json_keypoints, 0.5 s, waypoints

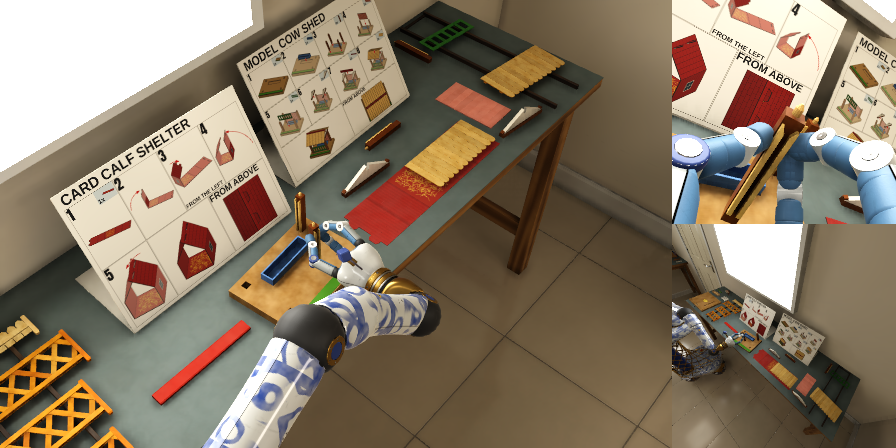R 380 -591 139, 100 -6 -2, -6 -100 0, 8, tips 0 -16 146, 6 8 142, -5 8 142. Base. Camera -267 61 1207, 45 -49 -75, -73 -68 0
{"arm": {"points": [260.7, -583.9, 141.6, 381.3, -577.7, 138.9, 379.5, -605.2, 138.9], "thumb": [0.0, -16.4, 146.1], "index": [6.2, 7.7, 142.4], "middle": [-4.6, 7.8, 142.2]}, "base": [0.0, 0.0, 0.000]}

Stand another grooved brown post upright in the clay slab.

{"arm": {"points": [284.9, -547.3, 165.4, 388.2, -609.8, 161.5, 372.1, -630.8, 161.6], "thumb": [0.0, 6.6, 133.4], "index": [-11.0, -6.3, 128.2], "middle": [12.3, -7.2, 127.7]}}
